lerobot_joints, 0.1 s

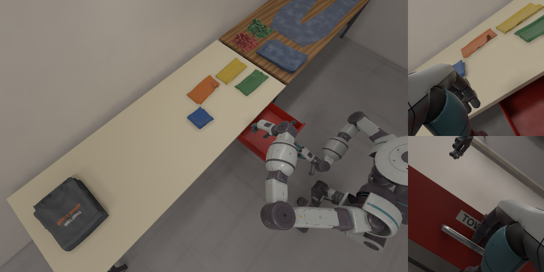R joints 70 51 -103 130 -66 -94 104, 520 -125 662, 82 -2 -57, 57 0 82, 47, tips 21 26 153, 30 93 155, 6 94 155. L joints 142 46 -99 115 67 -75 73, 753 112 977, 0 0 -100, -100 1 0, 44, tips 21 -26 153, 30 -90 154, 6 -90 154. Torso joints 305. Base. Camera 645 815 2178, 27 -33 -90, -74 -67 2
{"right_j1.pos": 69.9, "right_j2.pos": 51.1, "right_j3.pos": -103.4, "right_j4.pos": 129.6, "right_j5.pos": -66.3, "right_j6.pos": -93.7, "right_j7.pos": 103.8, "right_grip.pos": 39, "right_thumb_x.pos": 21.3, "right_thumb_y.pos": 26.1, "right_thumb_z.pos": 153.2, "right_index_x.pos": 30.0, "right_index_y.pos": 92.7, "right_index_z.pos": 154.7, "right_middle_x.pos": 5.9, "right_middle_y.pos": 93.6, "right_middle_z.pos": 154.8, "left_j1.pos": 141.8, "left_j2.pos": 45.8, "left_j3.pos": -99.4, "left_j4.pos": 115.0, "left_j5.pos": 66.6, "left_j6.pos": -74.9, "left_j7.pos": 73.0, "left_grip.pos": 37, "left_thumb_x.pos": 21.3, "left_thumb_y.pos": -25.6, "left_thumb_z.pos": 153.4, "left_index_x.pos": 29.5, "left_index_y.pos": -90.2, "left_index_z.pos": 154.4, "left_middle_x.pos": 6.2, "left_middle_y.pos": -90.0, "left_middle_z.pos": 154.3, "t1.pos": 304.8, "forward.pos": 0.0, "left.pos": 0.0, "turn_left.pos": 0.0}

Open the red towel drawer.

{"right_j1.pos": 64.7, "right_j2.pos": 51.7, "right_j3.pos": -97.6, "right_j4.pos": 129.3, "right_j5.pos": -67.8, "right_j6.pos": -90.4, "right_j7.pos": 102.8, "right_grip.pos": 37, "right_thumb_x.pos": 21.5, "right_thumb_y.pos": 26.0, "right_thumb_z.pos": 153.1, "right_index_x.pos": 29.9, "right_index_y.pos": 91.5, "right_index_z.pos": 154.6, "right_middle_x.pos": 5.9, "right_middle_y.pos": 91.0, "right_middle_z.pos": 154.8, "left_j1.pos": 141.7, "left_j2.pos": 45.8, "left_j3.pos": -99.5, "left_j4.pos": 115.0, "left_j5.pos": 66.5, "left_j6.pos": -74.8, "left_j7.pos": 73.1, "left_grip.pos": 37, "left_thumb_x.pos": 21.5, "left_thumb_y.pos": -25.1, "left_thumb_z.pos": 153.5, "left_index_x.pos": 29.5, "left_index_y.pos": -90.5, "left_index_z.pos": 154.5, "left_middle_x.pos": 6.1, "left_middle_y.pos": -90.1, "left_middle_z.pos": 153.8, "t1.pos": 306.4, "forward.pos": 0.0, "left.pos": 0.0, "turn_left.pos": 0.0}
